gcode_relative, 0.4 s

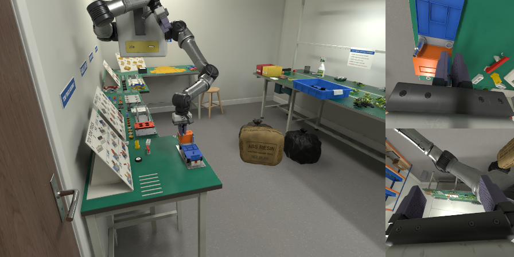R 207 166 647, 16 43 -89, -95 -16 -25, 94. L 545 246 139, 0 0 -100, 25 -97 0, 11. Base. Camera 1739 260 674, -92 3 -40, 4 100 -1

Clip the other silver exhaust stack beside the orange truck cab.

T2 G91 G1 X0.1 Y0.3 Z-35.5 A0.2 B-0.1 C0.0 S0.0
